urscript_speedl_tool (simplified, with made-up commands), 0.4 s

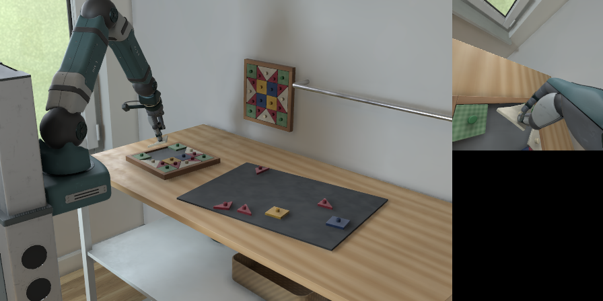R -238 637 1904, 19 98 -8, 5 8 100, 0, tips 15 37 124, 16 55 126, 6 44 68. Base. Camera 710, 0 34 94, 100 0 0

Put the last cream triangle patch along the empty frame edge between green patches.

speedl(in_tool([0.016, 0.007, 0.010, 0.00, -0.01, -0.01]), a=5)
rq_move(255)
set_thumb([0.000, 0.000, 0.000])
set_index([0.000, 0.000, 0.000])
set_middle([0.000, 0.000, 0.000])
set_base([0.000, 0.000, 0.000])
